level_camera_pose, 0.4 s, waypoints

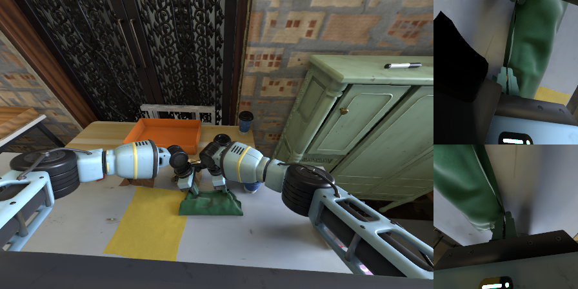R 34 603 318, 26 95 -18, 2 18 98, 2. L -95 605 309, 26 95 -17, -1 -17 -99, 2. Base. Head 3 45. Camera 629, 0 71 71, 100 0 0
R509651329526595482502518598002 L476651327526595483499483401002 B500500500 E500500

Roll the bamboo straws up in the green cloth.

R509651329526595482502518598008 L476651327525595483499483401017
